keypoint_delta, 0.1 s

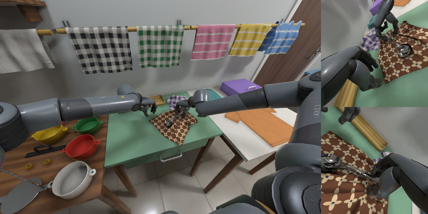R 136 508 531, -2 100 0, -52 -1 86, 39, tips 17 19 124, 26 74 125, 6 75 125, -13 40 66. L -65 463 494, 4 100 4, -68 6 -73, 31, tips 17 -23 124, 26 -70 125, 6 -70 125, -13 -40 66. Base. Head -17 40. Camera 1319, 0 64 77, 100 0 0

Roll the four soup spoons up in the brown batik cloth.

R498499504503501497498500504t500498500i500501500m500501500r500500500 L500500500503500503497500497t500500500i500499500m500499500r500500500 B500500500
